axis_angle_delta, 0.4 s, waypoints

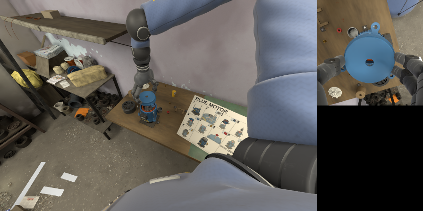R 599 -122 256, 1 0 -100, -35 94 0, 94, tips 0 -61 177, 15 56 178, -15 55 178. Base. Head -20 49. Camera 131 -32 712, 61 -22 -76, -34 -94 0

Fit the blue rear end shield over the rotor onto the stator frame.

position: -0.3 0.0 -1.2; rotation: 0.95 -0.32 0.04 0.5; gripper: 7.9; thumb: 0.0 2.8 -0.3; index: 0.0 -2.2 -0.2; middle: 0.0 -2.3 -0.2
head: 0.1 -0.1
